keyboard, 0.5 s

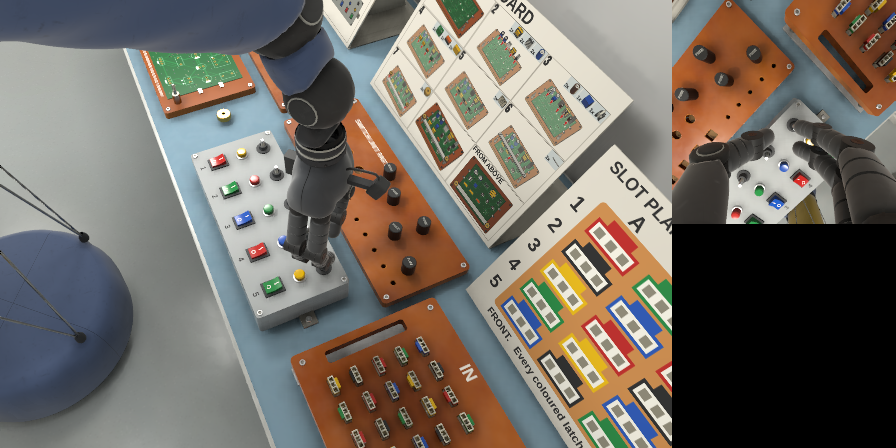R -11 683 435, 2 100 -6, -43 -5 -90, 24, tips 0 -24 177, 15 22 178, -15 23 178. Base. Camera 779, 1 83 56, 100 -1 0

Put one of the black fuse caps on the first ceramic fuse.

> d55 r4 w92 i1 q16 B 0 0 -0.1
